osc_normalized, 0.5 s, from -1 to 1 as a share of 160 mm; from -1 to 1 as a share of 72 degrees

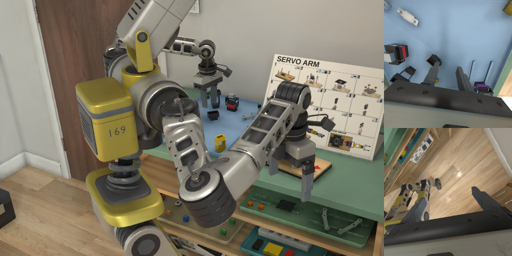R 220 -409 249, 0 0 -100, 0 -100 0, 110. L 420 358 99, 0 0 -100, -94 -33 0, 41. Base. Camera -348 -1145 876, 37 81 -46, 89 -44 -6

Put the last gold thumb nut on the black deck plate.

[0.000, 0.000, 0.000, 0.000, 0.000, 0.000, -1.00, -0.052, 0.490, -0.161, 0.002, 0.005, 0.277, 0.26, 0.000, 0.000, 0.000]
